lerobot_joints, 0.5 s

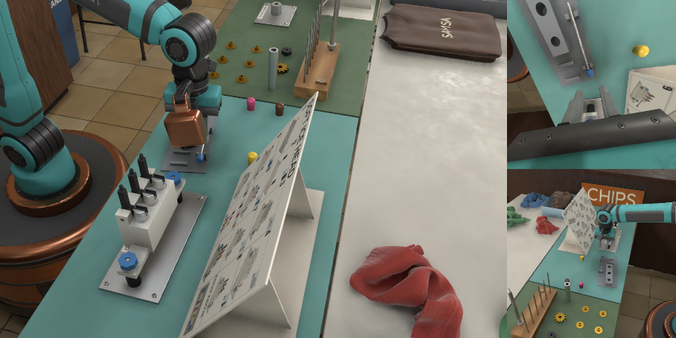R joints 5 1 106 -5 72 74, 658 -67 899, 2 -9 -100, 97 23 0, 30. Camera 1051 -753 1572, -25 67 -70, 93 36 0
{"j1.pos": 4.6, "j2.pos": 0.7, "j3.pos": 105.6, "j4.pos": -5.0, "j5.pos": 72.1, "j6.pos": 73.6, "grip.pos": 27}

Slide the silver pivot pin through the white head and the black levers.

{"j1.pos": 3.8, "j2.pos": 1.4, "j3.pos": 108.6, "j4.pos": -5.1, "j5.pos": 68.2, "j6.pos": 71.9, "grip.pos": 27}
